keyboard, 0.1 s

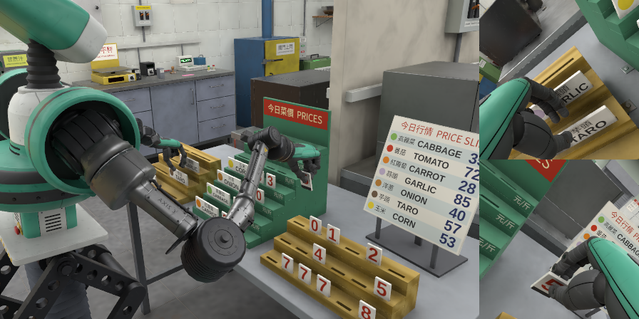R 171 435 1023, 28 94 22, 73 -35 59, 2, tips 14 39 125, 23 55 126, 6 56 125, -10 43 56, -22 42 50. L -250 543 1410, 15 98 13, -77 20 -61, 19, tips 15 -30 124, 24 -64 125, 6 -64 126, -10 -40 66, -21 -39 60. Base. Camera 662, -1 35 94, 100 3 0

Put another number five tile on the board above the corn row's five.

R> a8 r3 w23 j1 x2
